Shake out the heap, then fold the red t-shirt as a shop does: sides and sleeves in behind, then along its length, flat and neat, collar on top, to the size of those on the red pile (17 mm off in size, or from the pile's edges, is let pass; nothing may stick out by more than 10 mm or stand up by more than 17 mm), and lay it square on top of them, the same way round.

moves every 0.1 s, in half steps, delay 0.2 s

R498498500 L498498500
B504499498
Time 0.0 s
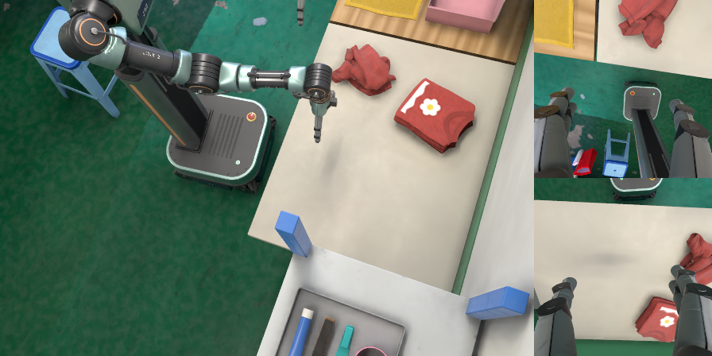C571 R484864409500600500527500596126t500425646i512574647m488574647e405804420 L474856508500600500474500404126t500575645i512426647m488426647e401824528

B514496491
B527491483
B538487476
B546485471
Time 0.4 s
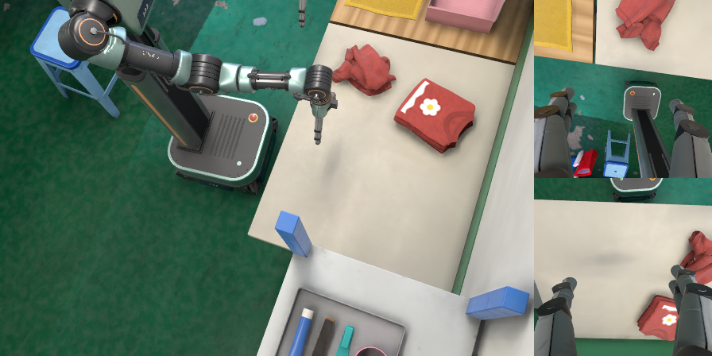C571 R485863406500600500528500596126t500425646i512574647m488574647e407803418 L477856505500600500472500404126t500575645i512426647m488426647e404824526

B550483468
B552483467
B547484470
B539487474
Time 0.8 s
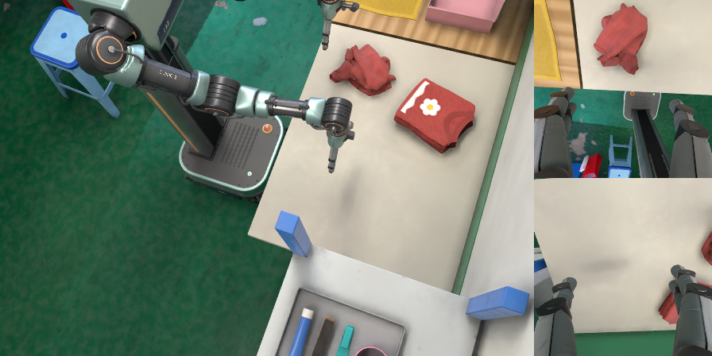C571 R497865380499600500536500593126t500425646i512574647m488574647e417803402 L497857480500600500464500407126t500575645i512426647m488426647e424824510

B527491482
B514496490
hold
hold
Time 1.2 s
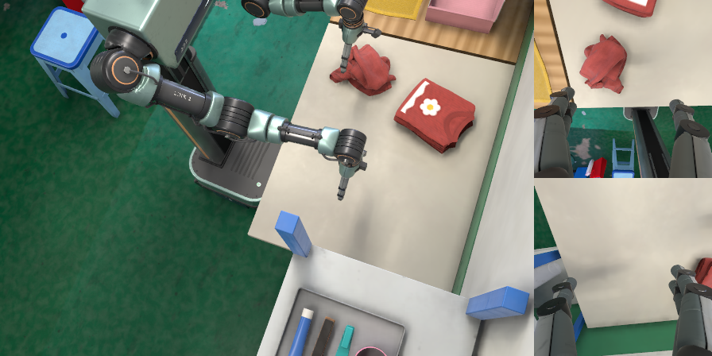C571 R503865361500600501543500590126t500425646i512574647m488574647e425804387 L510857461500600501457500410126t500575645i512426647m488426647e440824494

hold
hold
R503502494
hold
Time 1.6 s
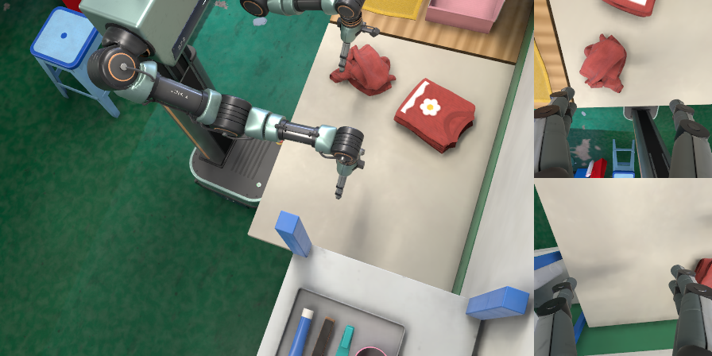C571 R501863363500600500543500590126t500425646i512574647m488574647e426804387 L508856462500600500457500410126t500575645i512426647m488426647e441824494

hold
hold
hold
L495498503t500499500i500501500m500501500
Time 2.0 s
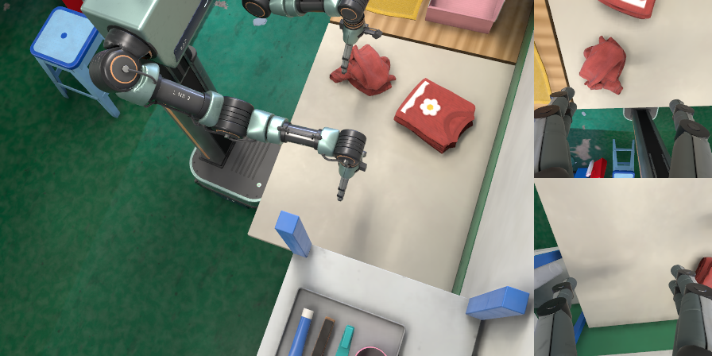C571 R502864362500600500543500590126t500425646i512574647m488574647e426803386 L510856461500600500457500410126t500575645i512426647m488426647e441824493

R498498500 L495504503500496500500t500497501i500502501m500502501
L493514503500490500500t500492503i500507502m500507502
L487528508500482500500t500497501i500502501m500502501
L479540515500474500500t500491503i500507502m500507502
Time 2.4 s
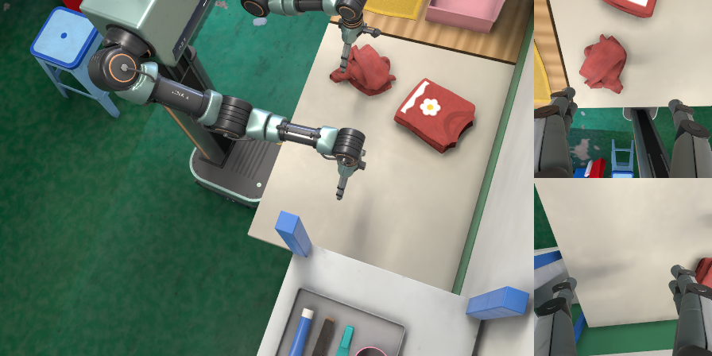C571 R502864362500600500543500590126t500425646i512574647m488574647e426803386 L509857462500600500459500409126t500573646i512427647m488427647e441824494

L474550520500468500500t500501498i500500499m500500499
L474556522500464498500t500500498i500501499m500501499
L474558520500462498500t500502497i500500498m500500498
L475558518500462500500t500498499i500502499m500502499
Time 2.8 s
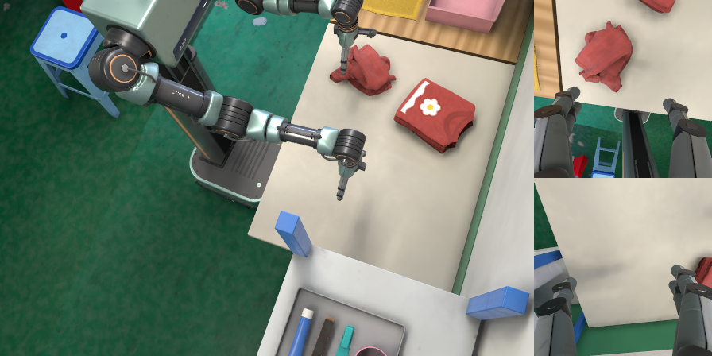C571 R502864362500600500543500590126t500425646i512574647m488574647e426803386 L505867465500600500478500402118t500568647i512432648m488432648e436826498

L477558517500462500500t500496499i500503499m500503499
L479556515500462500500t500495500i500504500m500504500
L481556515500460500500i500504500m500504500
L486552512500462498500t500497500i500505500m500505500
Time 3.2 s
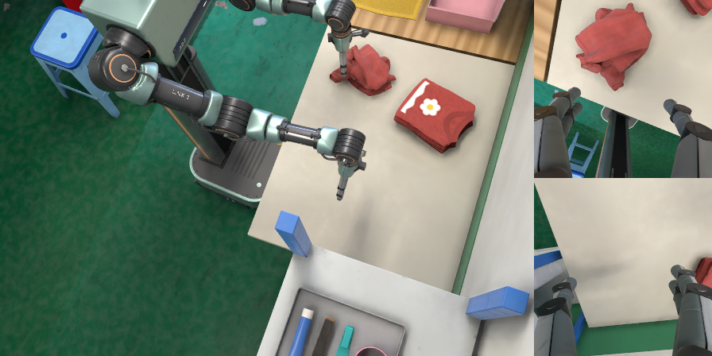C571 R502864362500600500543500590126t500425646i512574647m488574647e426803386 L500880469500600500507500400114t500566645i512435647m488435647e429827502

L486554510500464498500
L487550508498468498500t500498500i500505500m500505500
L489550506500478500500t500498500i500505500m500505500
L491550505500488500500t500497500i500505500m500505500
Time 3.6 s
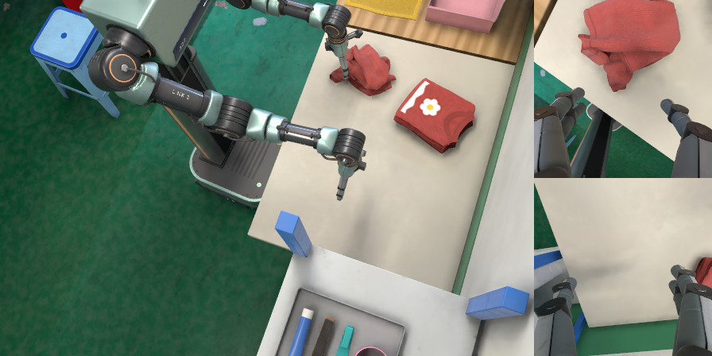C571 R502864362500600500543500590126t500425646i512574647m488574647e426803386 L497892471500600500534500406105t500562645i512440647m488440647e425827505

L493548503500492500500t500497500i500504500m500504500
L493548505500492500500t500497500i500504500m500504500
L495546505500492498500t500497500
L495544503500492498500t500496500i500504500m500504500
